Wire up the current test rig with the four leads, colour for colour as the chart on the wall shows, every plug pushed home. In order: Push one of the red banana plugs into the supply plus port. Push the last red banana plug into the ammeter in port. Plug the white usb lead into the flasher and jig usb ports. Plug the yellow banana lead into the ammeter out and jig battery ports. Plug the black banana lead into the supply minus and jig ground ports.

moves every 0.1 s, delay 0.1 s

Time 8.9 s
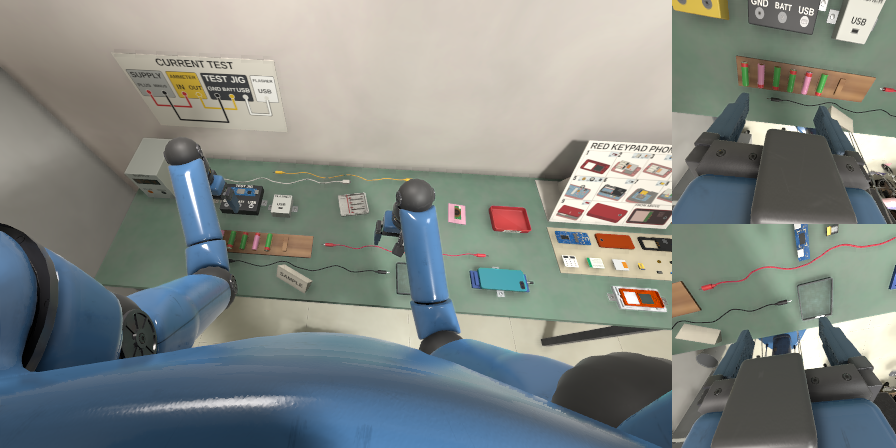C561 R543685331500600500599500490094e555652256 L414685358500600500599500490094e438646285

hold
R500502500 L500502500
R500509500e500509500 L500509500e500509500
R500518500e500518500 L500518500e500518500
R500523500e500522499 L500523500e500522499
R500524500e500521499 L500524500e500521499
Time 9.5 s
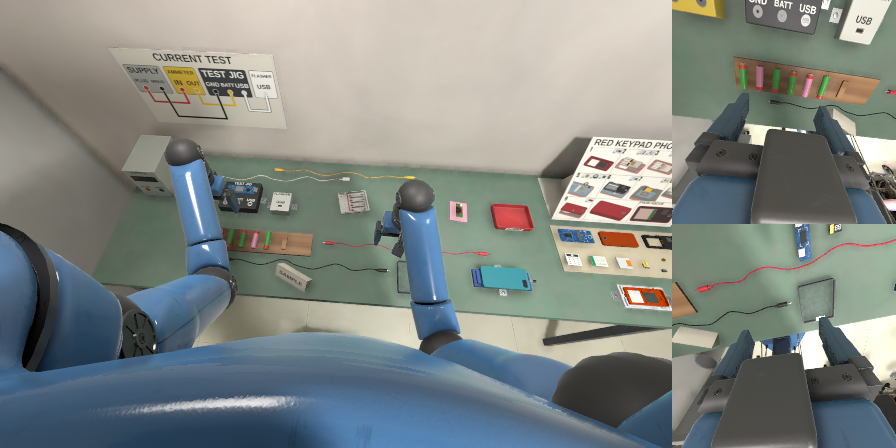C561 R543686332500600500599500490094e555651256 L414686359500600500599500490094e439645285

R500522500e500520499 L500522500e500520499
R500517500e500519500 L500517500e500519500
R500509499e500517502 L500509499e500516501
hold
L500499500
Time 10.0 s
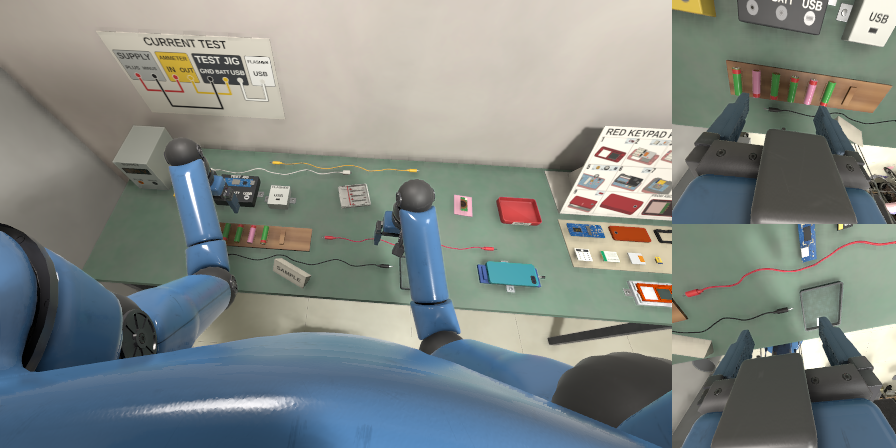C561 R543685331500600500599500490094e555652256 L414685358500600500599500490094e439646285

hold
hold
R501501500500500500460 L501500500500500500460
R504502501500498499460 L503501500500498500460
R508504501499496498460 L507502499501496501460
R514507502498493497460 L514503499502493502500
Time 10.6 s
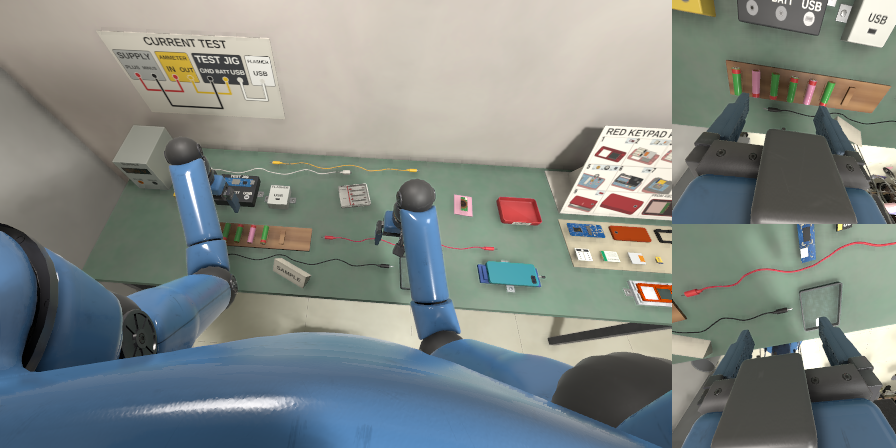C561 R544686332501600500600499492084e555652257 L415685358500600500600500492094e439646284

R521511504498490496460 L521504499503490503500
R527513505497488494462 L527505500504487503460
R531514505497486493500 L530506499504485504460
R532513505496484493500 L531507499505484504473
R532512504495484493500 L531507499505484503500
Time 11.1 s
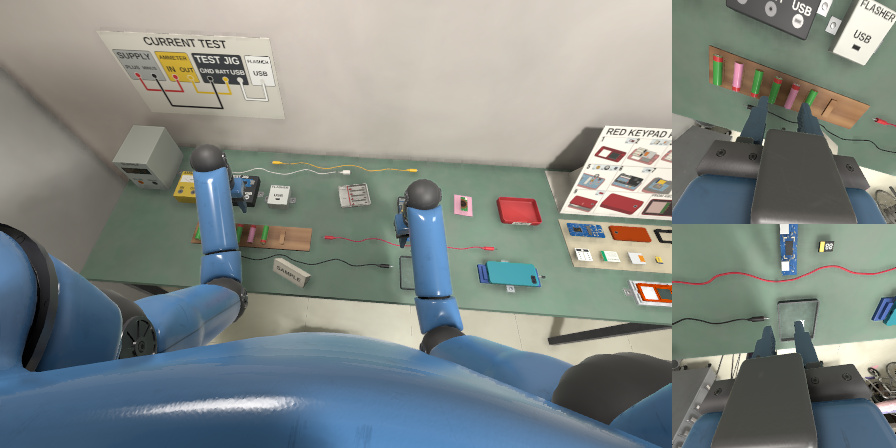C561 R558693334512599496598489515024e557652259 L428688358492600506599507516030e446650277

R532510504495485493500 L531506499504484503500
R532508504495485493500 L531506498504484504500
R532506504495485493500 L530506498505484504500
R531505503494485493500 L530506497505484503500
R531503503494485493500 L530505497504485503500
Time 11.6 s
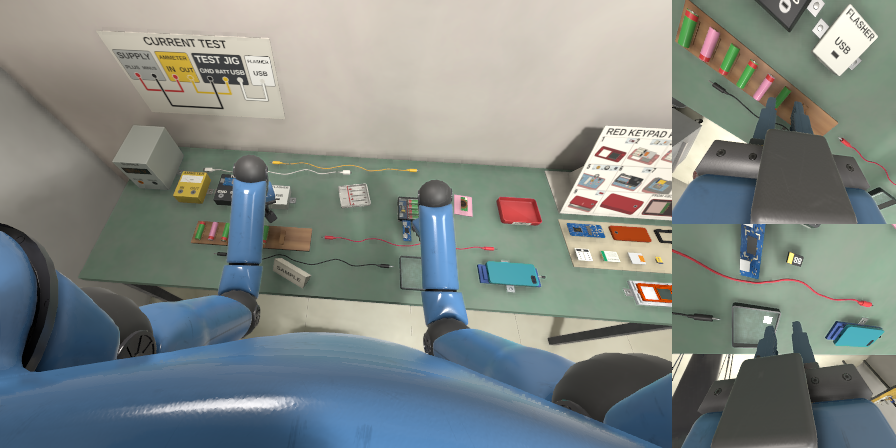C561 R576698337526596491587480544024e559651263 L445692358482598511588511546024e452651273

R531502503493485493500 L530506497504485504500
R530501503493485494500 L530506498504484504500
R530500502493486494500 L530506498505484503500
R530500502492486493500 L529506497505485503500
R530500502492485493500 L529506496504485503500
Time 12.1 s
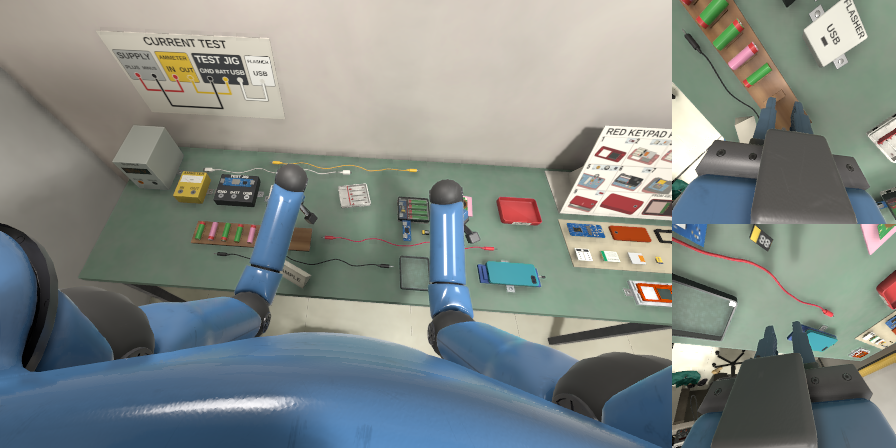C561 R593699338541590488568478570024e561650267 L462695356471595512569512571024e458651273

R530500502492485494500 L529506496504485503500
R529501502492486494500 L528507496505485503500
R528502503492486493500 L527508497505485503500
R528504502492486493500 L527510496504485504500
R527508502492486494500 L527511496504485503500
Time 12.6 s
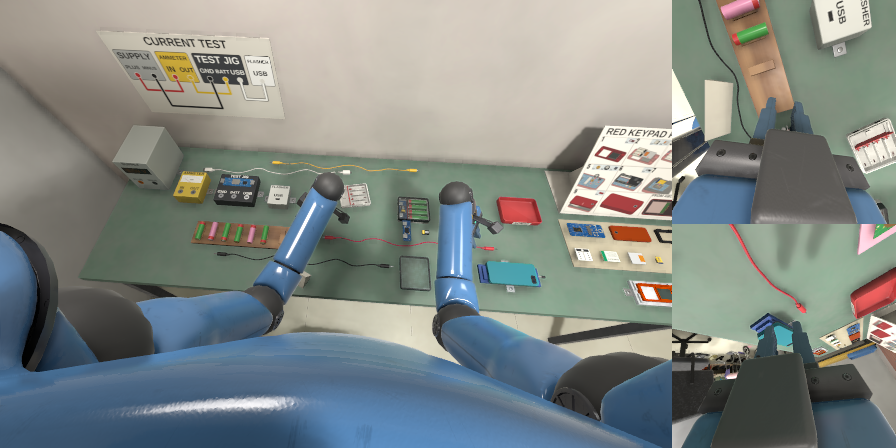C561 R610700340555582488543484589024e564649269 L478700355461592510545509589024e466648278

R526511502492486494500 L525513496505485503500
R525513502493485494500 L524514496505485503500
R523514502493486494500 L523515495505485503500
R520514501493488495500 L519514495504487503500
R516512501495489496500 L515512497503489502500
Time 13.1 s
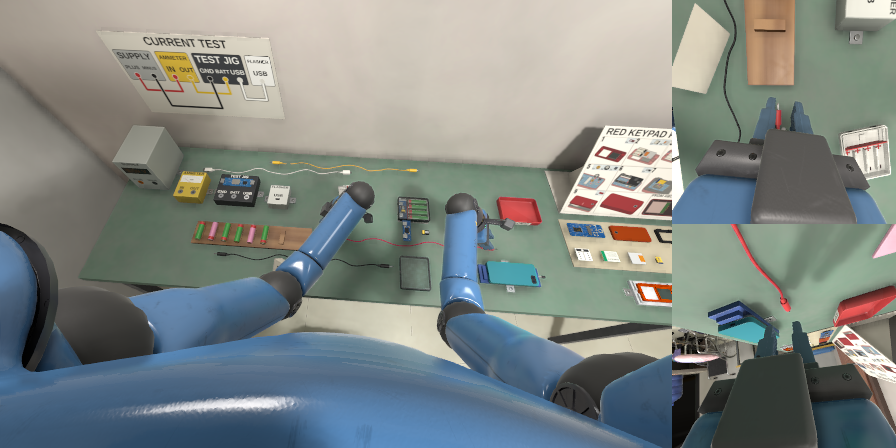C561 R624707342567574492517495598024e566648270 L492708353452588506517503598024e476643285

R511508501497492497500 L511509498503492501500
R506505500498496498500 L507505498502495501500
R502502500499498499500 L503502499
hold
hold
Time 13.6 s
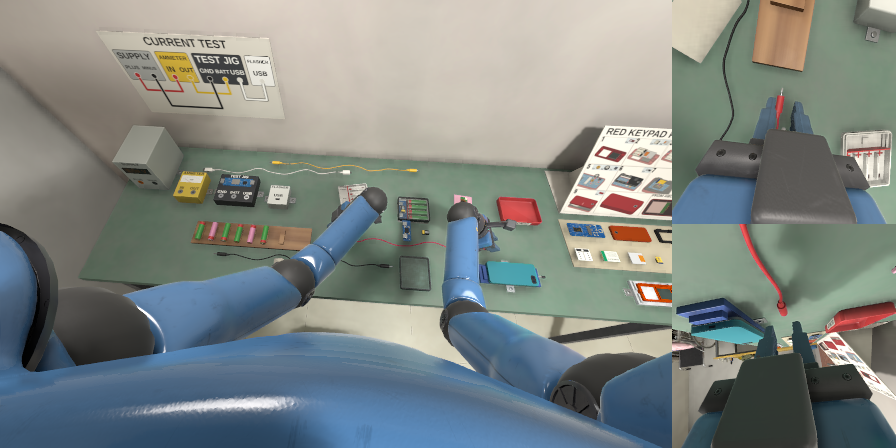C561 R628710342570571496506500600024e566648270 L496711352450586503506500600024e479640288

hold
R500503501500500500495 L499503499500500500496
R500507501 L499508498
R500512501 L499512497
R499514501 L498514497
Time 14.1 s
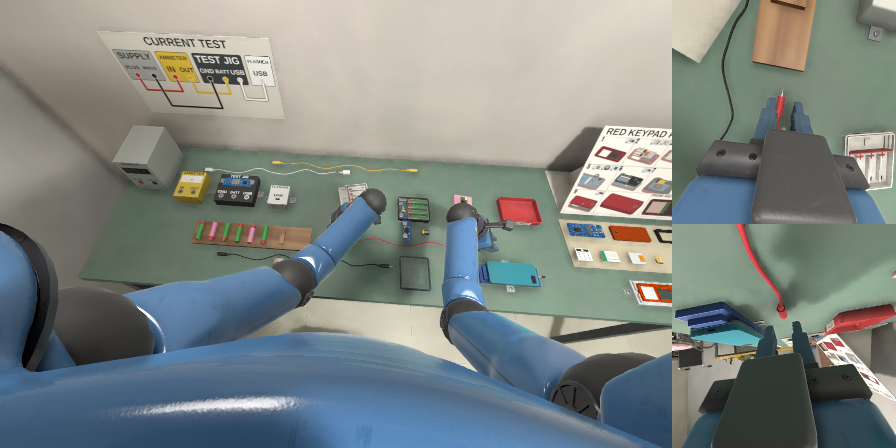C561 R628713342571571496506500600024e567647271 L496714351450586503506500600024e480640288

R499513501 L499513499
R499510501 L500510500
R500506500 L500506499
R500503499 L500503499
R500503499 L500503499
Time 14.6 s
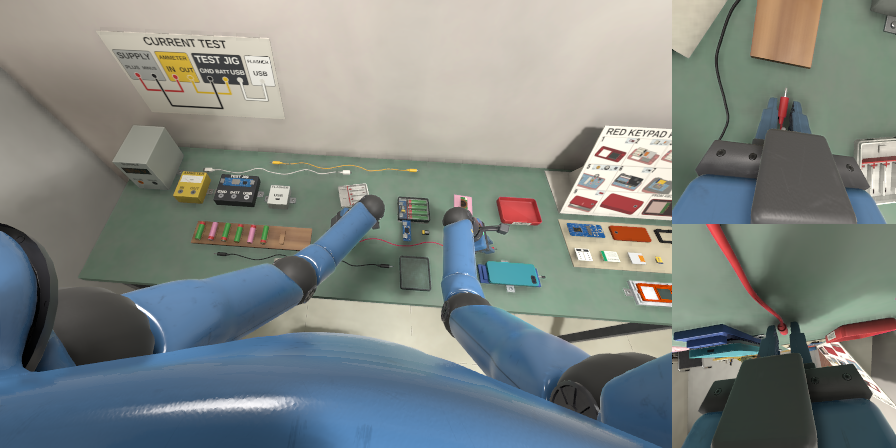C561 R628718343571571496506500600019e567646274 L495719351450586503506500600020e480639289

hold
hold
R500504499500500500480 L500503499500500499480
hold
hold
R500504501500500501500
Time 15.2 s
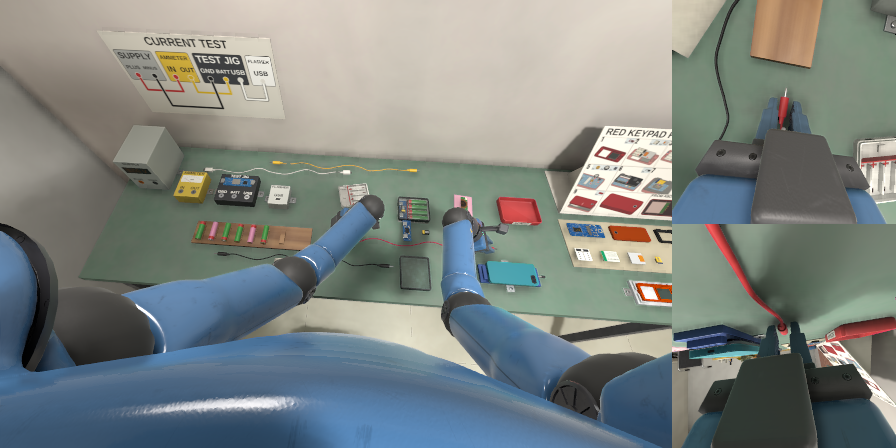C561 R628718343571570496506500600015e568646274 L496719351450587504507499600020e481640289

R501504501 L500503500
hold
hold
hold
R501504501500500501500
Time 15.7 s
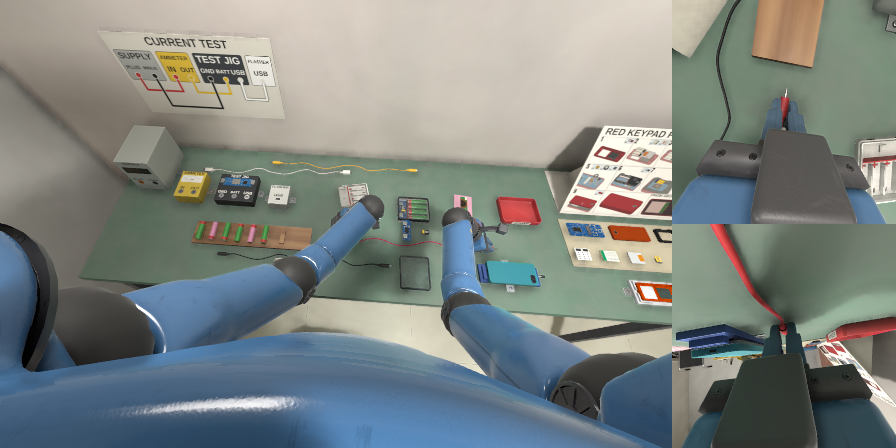C561 R628718343571570496506500600010e568646275 L496719351450587504506500600011e481640290

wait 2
R500500501 L499500501
R499496502 L498495501
R495486503502502502500 L495486502499501501500
R488477503504503504500 L490478503499503501500
R479470504506505505500 L481472503500506500500
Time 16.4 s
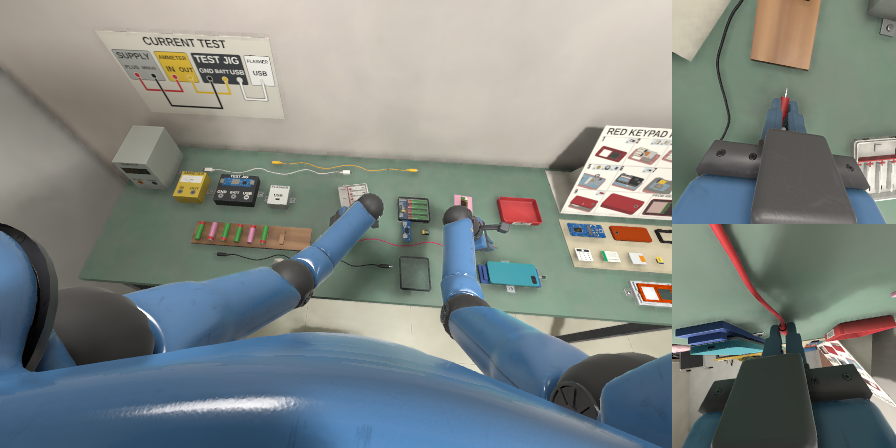C562 R627715343570571496507499600010e566647272 L494716351450587503507500600011e478641287

R471467507508507507500 L473469505500508500500
R465467510509509509500 L467470507500510500500
R462469512510510510500 L464472509500511501500
R459473514511510511500 L463474510499511501500
R459474514511510511500 L462476510499511502500
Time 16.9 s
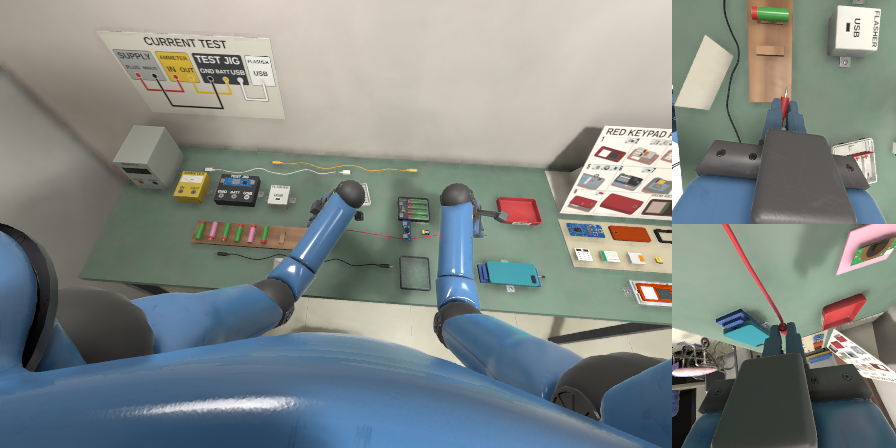C561 R610698348558582499522485596010e563648270 L480700354452587512524500597011e468648279

R458475514511510510500 L459477510500511502500
R456475515512510510500 L456478510500511503500
R453474516512510510500 L453479510500510504500
R451474516512511510500 L450480511501510505500
R448476515512511510500 L456483510501511503500
